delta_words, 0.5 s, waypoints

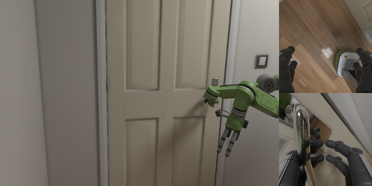R 483 604 1961, 18 45 87, 61 64 -46, 4, tips 18 -12 146, 18 8 144, -18 8 145, -18 -11 145. L 393 573 1224, -14 97 18, 49 -9 87, 126, tips 18 74 147, 18 -74 147, -18 -74 147, -18 74 147. Camera 1542, 0 27 96, 100 -1 0

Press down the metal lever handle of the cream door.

R left 11 up 1 near 93 tipnear 2 cw 5 tipleft 10 open 4t500500500i500504501m500504502r500499501 L right 1
